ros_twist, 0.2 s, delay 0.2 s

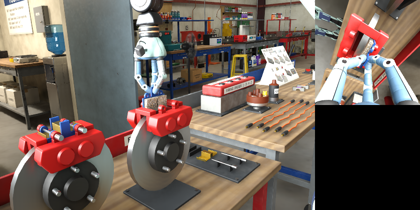R 468 206 1063, -5 3 -100, 100 8 -4, 1, tips 0 -11 146, 6 4 145, -5 5 145. Base. Camera -156 696 1226, 75 -61 -26, -64 -77 -5

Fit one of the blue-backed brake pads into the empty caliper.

twist: {linear: {x: 0.001, y: 0.000, z: -0.039}, angular: {x: 0.00, y: -0.03, z: 0.00}}
gripper: {position: 0.012}
thumb: {thumb_x: 0.000, thumb_y: 0.000, thumb_z: 0.000}
index: {index_x: 0.000, index_y: 0.000, index_z: 0.000}
middle: {middle_x: 0.000, middle_y: 0.000, middle_z: 0.000}
cmd_vel: {linear: {x: 0.000, y: 0.000}, angular: {z: 0.00}}
